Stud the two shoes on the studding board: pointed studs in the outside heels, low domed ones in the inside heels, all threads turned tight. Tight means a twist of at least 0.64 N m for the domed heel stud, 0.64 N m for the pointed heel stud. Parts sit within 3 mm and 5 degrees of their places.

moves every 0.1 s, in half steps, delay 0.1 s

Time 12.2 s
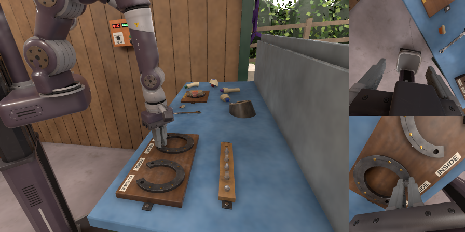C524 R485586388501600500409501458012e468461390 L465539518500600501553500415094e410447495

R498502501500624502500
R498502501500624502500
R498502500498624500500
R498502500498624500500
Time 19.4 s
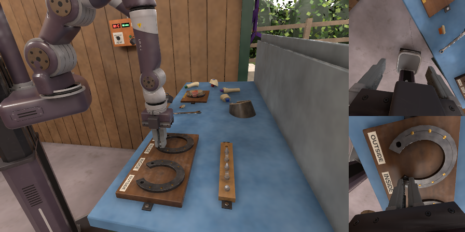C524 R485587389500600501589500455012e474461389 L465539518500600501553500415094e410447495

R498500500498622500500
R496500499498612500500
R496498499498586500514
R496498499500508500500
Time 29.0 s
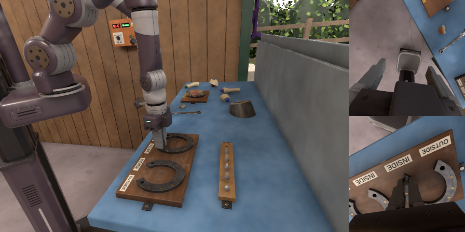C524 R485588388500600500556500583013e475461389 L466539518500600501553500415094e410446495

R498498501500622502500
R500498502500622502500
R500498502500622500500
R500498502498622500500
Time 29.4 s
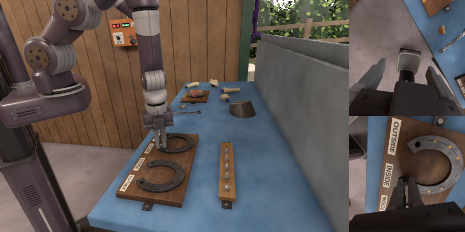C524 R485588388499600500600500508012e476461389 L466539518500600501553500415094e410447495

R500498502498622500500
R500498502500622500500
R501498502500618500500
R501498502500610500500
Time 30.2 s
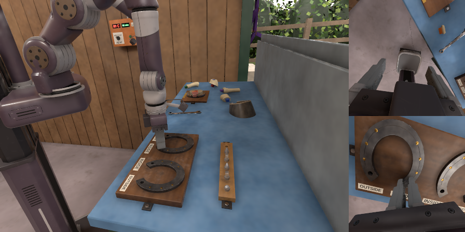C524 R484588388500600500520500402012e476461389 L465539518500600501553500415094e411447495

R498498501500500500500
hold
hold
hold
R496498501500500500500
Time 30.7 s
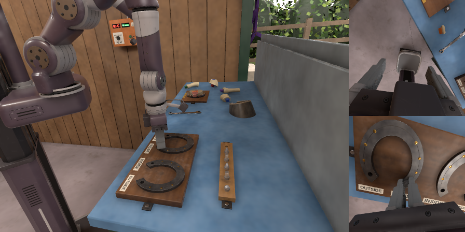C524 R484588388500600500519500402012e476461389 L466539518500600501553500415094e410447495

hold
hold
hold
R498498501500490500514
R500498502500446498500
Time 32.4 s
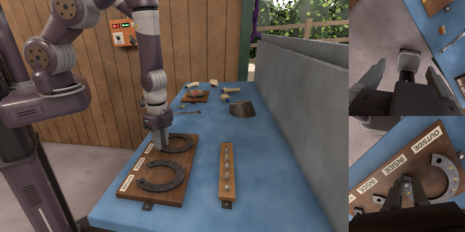C524 R485588388500600500555500583026e476461389 L466539518500600501553500415094e410447495

R496498501500380498500
R496498499500380498500
R496498499500378500500
R496500499500378500500
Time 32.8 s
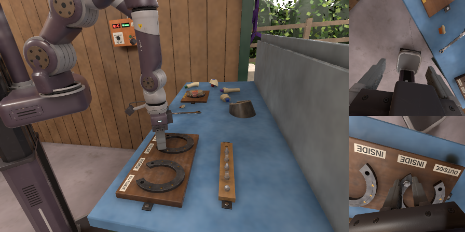C524 R485588388500600500471500596026e475461389 L465539518500600501553500415094e410446495

R496500501500382500500e491502502 Le501502502
R498498501502408500500
R498496501502446500474e490500500 Le504502501
R498498500500518500500
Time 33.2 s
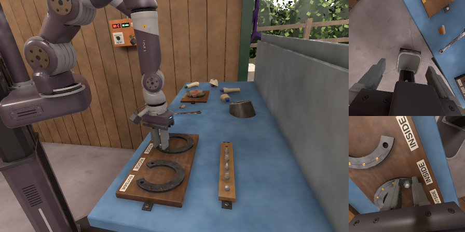C524 R485588388500600500410500544026e474461389 L466539518500600501553500415094e410447495

R498498500500582500500
R498498500500616500500
R498498500498624500500
R498498500498624500500
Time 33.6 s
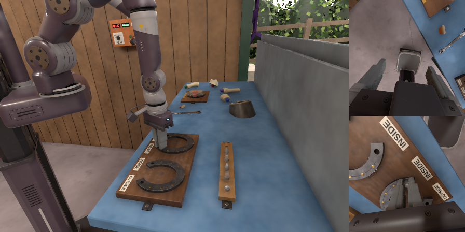C524 R485588388500600500436500576012e474462389 L466539518500600501553500415094e410447495

R498498500498624500500
R498498501500622500500
R498498501500622500500
R498498501500622500500
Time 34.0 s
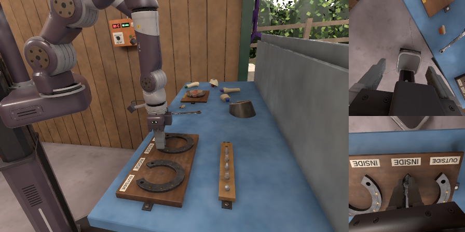C524 R485588388500600500531500595012e475461389 L466539518500600501553500415094e410446495

R498498501500622500500
R500498502500622502500
R500498502500620502500
R500498502498610500500
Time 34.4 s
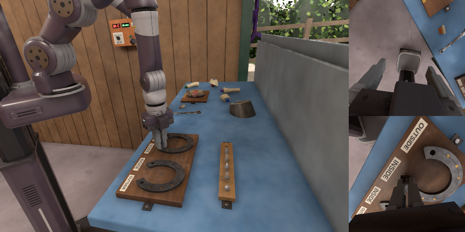C524 R485588388500600500589500546012e475461389 L465539518500600501553500415094e410447495

R500498502498598500500
R500498500500580500500
R500498502500564500500
R500498502500556500500
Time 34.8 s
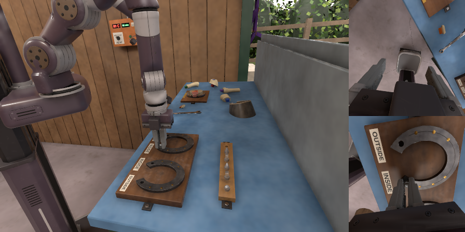C524 R485588388500600500597500475012e476461389 L465539518500600501553500415094e410447495

R500498502500554498500
R500498502500554498500
R498498501500492500500
hold
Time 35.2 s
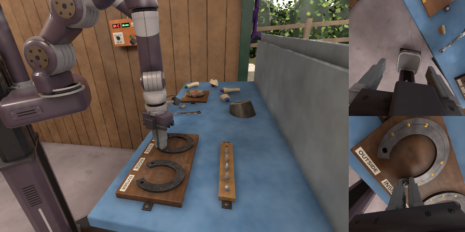C524 R485588388500600500579500438013e476462389 L465539518500600501553500415094e410447495

hold
R496498499
R496498499500498500500
hold
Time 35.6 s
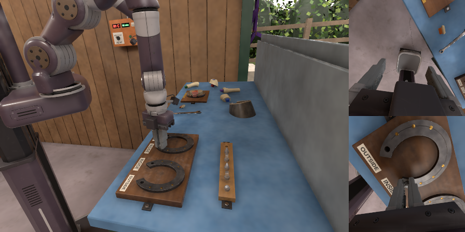C524 R485588389500600500587500450012e476461389 L466539518500600501553500415094e410447495

hold
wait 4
R494498499
R494498499500500500514
hold
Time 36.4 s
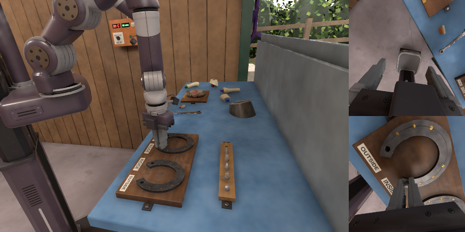C524 R485588389500600500587500450012e476461389 L466539518500600501553500415094e410446495

R494496499500496500500
R496488499500482500500
R496478501500468500500
R500472500500460500500
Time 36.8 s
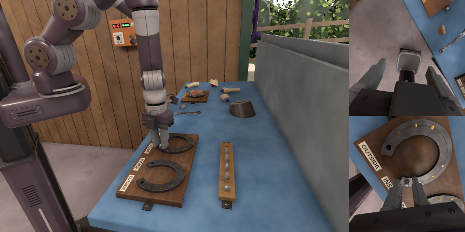C524 R484587388500600500589500455026e476460389 L465539518500600501553500415094e410446495

R505468495500458502500e482478500 Le502502500
R510466492500458502500e476476498
R517462481498448501500
R546458460496430501500
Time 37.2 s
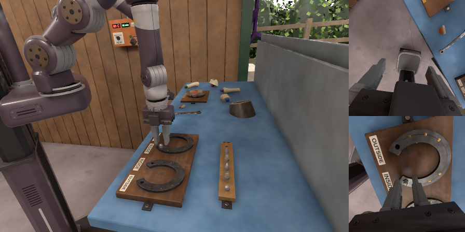C524 R487582389500600502598500481026e472455388 L466539518500600501553500415094e410447495

R572482447496424499500
R586496448498428500500
R592500448500430500500
R594500448500430500500
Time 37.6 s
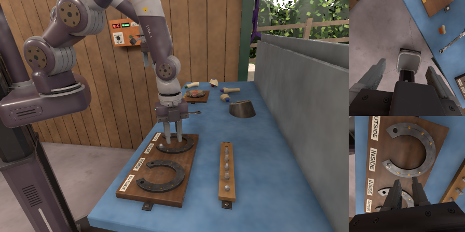C524 R499579380500600500596500527026e473457384 L465539518500600501553500415094e410447495

R592500450500430498500
R592500450500430498500
R588504451500430498500
R580514455500430498500
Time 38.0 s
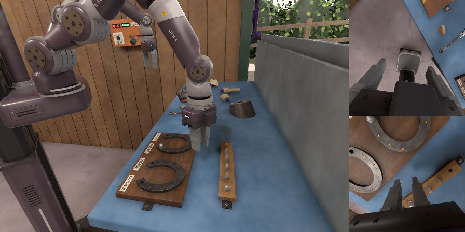C524 R522579367499600500566501575026e480469377 L465539518500600501553500415094e410447495

R566522464500434498500
R545522476500444498500
R526514488501460496500
R509504496501478496500
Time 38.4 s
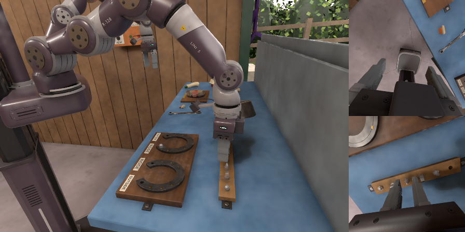C524 R533583360499600500532500595026e483479374 L466539518500600501553500415094e410447495

R500500500
R498498501
hold
hold
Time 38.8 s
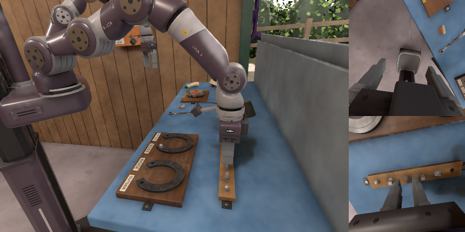C524 R535584360500600500522500597026e484481374 L465539518500600501553500415094e410447495

R498508501500502500500
R498516501
R498522500
R498520500
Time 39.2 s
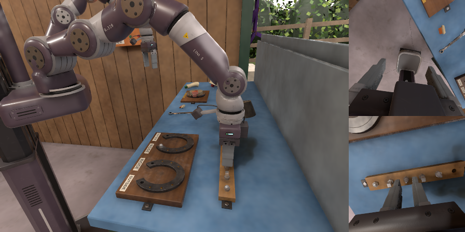C524 R535586360500600500523500597026e484482374 L466539518500600501553500415094e410447495

R496522501
R498518501
R498514501
R498508500
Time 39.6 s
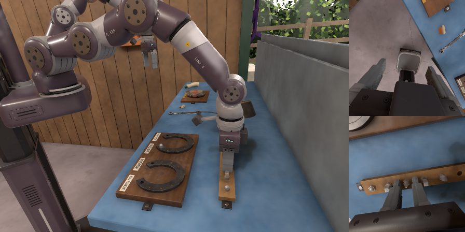C524 R535591360500600500523500597026e485487373 L466539518500600501553500415094e410447495

hold
R496498501
R496496501500500500474
hold
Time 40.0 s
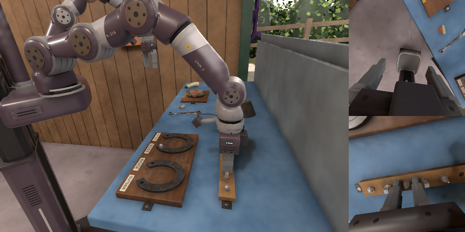C524 R535592359500600500523500597012e485487373 L466539518500600501553500415094e410447495

hold
R498498501
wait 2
R498486501
R498474501500496500500
R494460501500474500500
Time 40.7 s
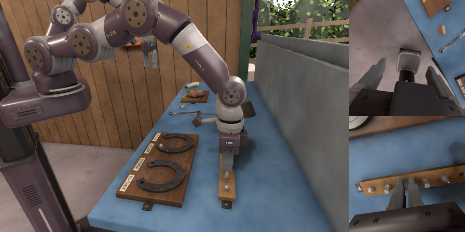C524 R535591359500600500523500597012e485487373 L466539518500600501553500415094e410447495

R484452498500448500500
R461452493500426500500
R437460487500414500500
R418474483502410500500
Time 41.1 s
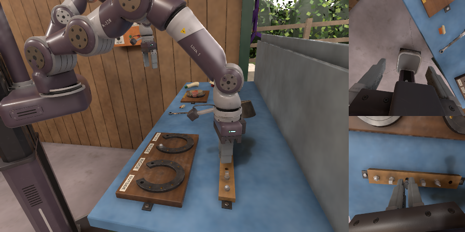C524 R532583359500600500490500600012e482478373 L466539518500600501553500415094e410447495

R408484480502408500500
R404494480500406500500
R404496480500406502500
R402498479500406502500
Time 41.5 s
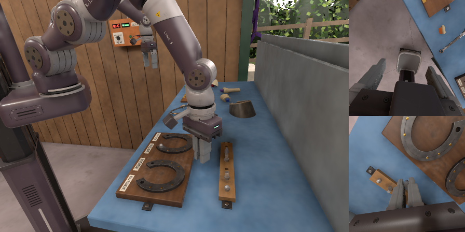C524 R514579355501600500431500572012e475465370 L465539518500600501553500415094e410447495

R402498479500408500500
R402498479500406500500
R404498480500406500500
R408502482501406502500
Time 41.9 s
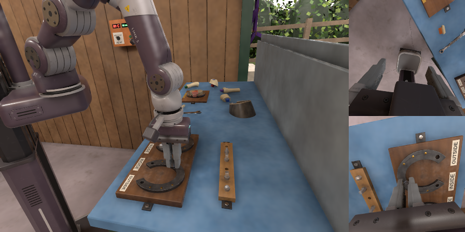C524 R494579351501600500401501513012e468458364 L466539518500600501553500415094e410447495

R416504482500410502500
R435504487500422500500
R457504492500438500500
R476502496500464500500
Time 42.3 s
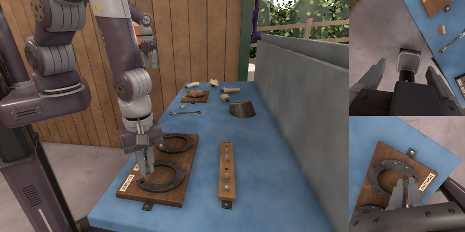C524 R476581347500600500415500447012e461456358 L465539518500600501553500415094e410447495

hold
hold
hold
R496504499
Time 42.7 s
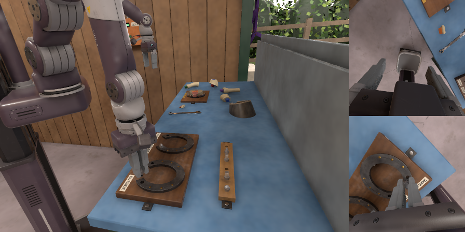C524 R475581347500600500421500439012e461456357 L466539518500600501553500415094e410447495

R495510497
R497514497
R498514500500500500500
R498514501
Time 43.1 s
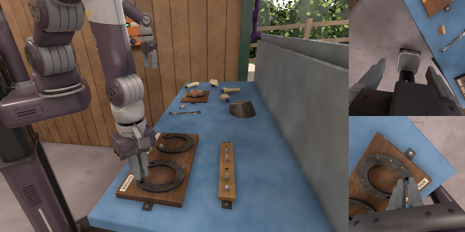C524 R475583347500600500421500439012e462458356 L465539518500600501553500415094e410447495

R498510501
hold
R496500501
hold
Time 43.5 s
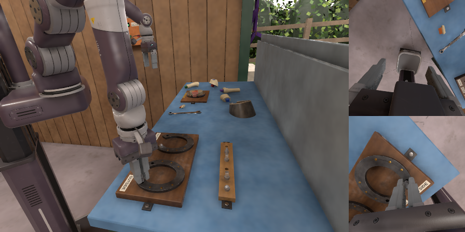C524 R475586347500600500421500439012e463460355 L466539518500600501553500415094e410447495

hold
R498500500
hold
R498502500
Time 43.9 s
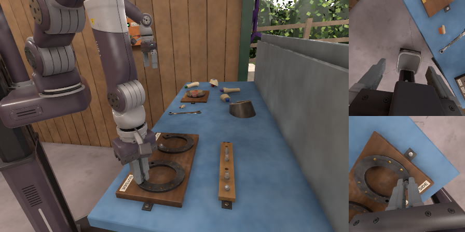C524 R475586347500600500421500439012e463460355 L466539518500600501553500415094e410447495

hold
R498502501
R498500501500508500500
R498500500500550500500
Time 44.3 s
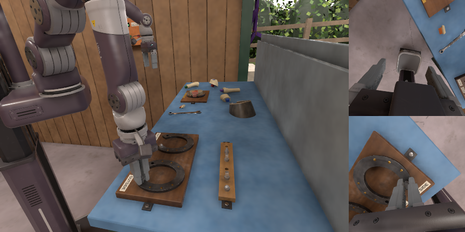C524 R475587347500600500420500440012e464461355 L466539518500600501553500415094e410447495

R498498500500594500500
R498498500498618500500
R498498500498622501500
R500498500500622502500
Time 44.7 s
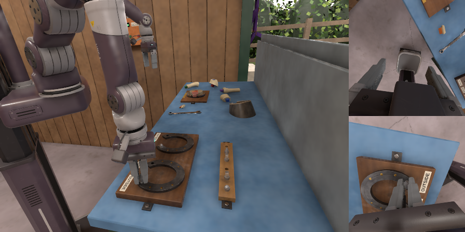C524 R474587347500600500400500501012e464461355 L465539518500600501553500415094e410447495

R500498500500622500500
R500498500498624500500
R500498500498624501500
R500498500498622501500
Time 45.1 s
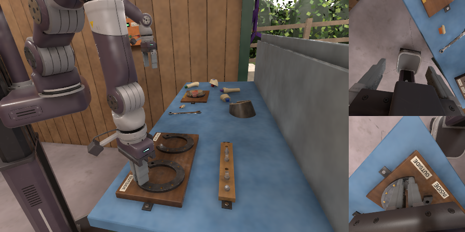C524 R474587347500600500438500578012e464461355 L465539518500600501553500415094e410447495

R502498499498622500500
R502498499498622500500
R502498499498624500500
R500498498498624500500
